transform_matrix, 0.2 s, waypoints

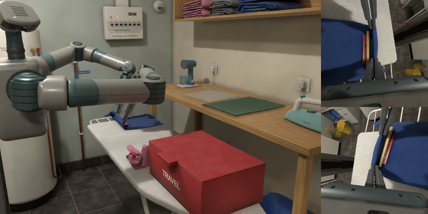R 517 91 941, -41 22 -89, 91 0 -42, 3. L 529 233 940, -40 -26 -88, -91 0 42, 5. Base. Camera 38 -1261 1369, 44 86 -25, 89 -46 -2
right matrix: 0.093 0.909 -0.405 0.517 0.975 0.000 0.224 0.091 0.204 -0.416 -0.886 0.941; gripper: 0.003
left matrix: 0.107 -0.909 -0.403 0.529 -0.965 0.003 -0.263 0.233 0.241 0.417 -0.877 0.940; gripper: 0.005
base: 0.000 0.000 0.000

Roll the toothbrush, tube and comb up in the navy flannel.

right matrix: 0.114 0.860 -0.497 0.531 0.975 -0.002 0.221 0.091 0.189 -0.510 -0.839 0.941; gripper: 0.000
left matrix: 0.131 -0.859 -0.494 0.542 -0.967 0.000 -0.256 0.233 0.220 0.512 -0.831 0.941; gripper: 0.007
